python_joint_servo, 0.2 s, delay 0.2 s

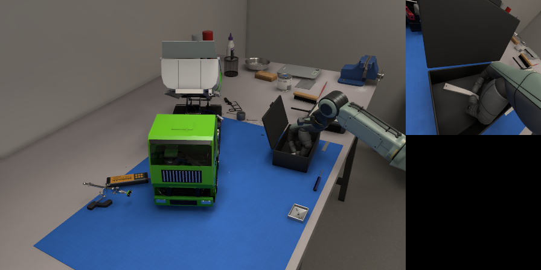R joints 62 15 93 -9 -78 29, 352 -518 6, 12 11 -99, 1 -99 -11, 0, tips 22 41 129, 25 66 131, 8 54 76, -14 51 68. Torso joints 693. Camera 939 462 720, -21 -84 -49, -97 25 -2
arm.servo_j([1.081, 0.260, 1.631, -0.153, -1.364, 0.512])
arm.gripper.move(0.000)
arm.move_thumb(0.022, 0.041, 0.129)
arm.move_index(0.025, 0.066, 0.131)
arm.move_middle(0.008, 0.054, 0.076)
arm.move_ring(-0.014, 0.051, 0.068)
torso.move(0.693)

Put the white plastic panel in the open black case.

arm.servo_j([1.081, 0.260, 1.629, -0.153, -1.364, 0.512])
arm.gripper.move(0.004)
arm.move_thumb(0.022, 0.037, 0.128)
arm.move_index(0.024, 0.070, 0.130)
arm.move_middle(0.008, 0.053, 0.077)
arm.move_ring(-0.014, 0.050, 0.068)
